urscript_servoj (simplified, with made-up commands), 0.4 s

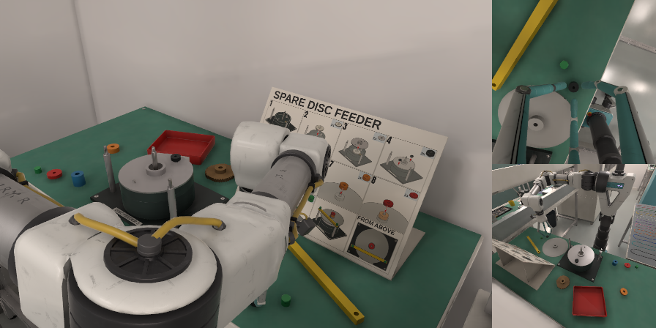R joints 94 92 -102 110 -94 81 31, 372 -452 39, 0 0 -100, -98 22 0, 37, tips 0 -25 200, 21 12 200, -21 12 200. Torso joints 368. Base. Camera -64 -774 627, 67 54 -51, 62 -78 0
servoj([1.6429, 1.6011, -1.7810, 1.9138, -1.6343, 1.4156, 0.5409])
rq_move(202)
set_thumb([0.000, -0.025, 0.200])
set_index([0.021, 0.012, 0.200])
set_middle([-0.021, 0.012, 0.200])
set_torso([0.368])
set_base([0.000, 0.000, 0.0000])

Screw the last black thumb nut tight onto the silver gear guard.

servoj([1.6010, 1.5870, -1.8067, 1.8999, -1.6536, 1.3503, 0.5456])
rq_move(208)
set_thumb([0.000, -0.022, 0.200])
set_index([0.018, 0.010, 0.200])
set_middle([-0.018, 0.010, 0.200])
set_base([0.000, 0.000, 0.0001])
